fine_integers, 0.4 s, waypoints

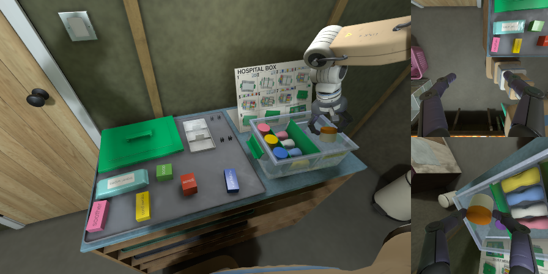R 373 -573 184, -20 -40 -90, 51 74 -44, 45, tips 0 -30 146, 0 31 146. L 368 349 385, 0 0 -100, 0 -100 0, 91, tips 0 54 146, 0 -53 147. Base. Head -18 46. Camera 96 -26 601, 66 -21 -72, -31 -95 0
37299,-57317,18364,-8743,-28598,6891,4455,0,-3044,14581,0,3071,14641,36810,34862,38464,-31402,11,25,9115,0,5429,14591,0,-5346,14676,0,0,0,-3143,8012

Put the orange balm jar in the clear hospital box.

37911,-63307,17917,-16282,-27066,8458,2955,0,-2221,14335,0,1676,14339,36806,34867,38450,-31411,11,28,9173,0,5501,14639,0,-5381,14673,-2,-8,-4,-3137,8022
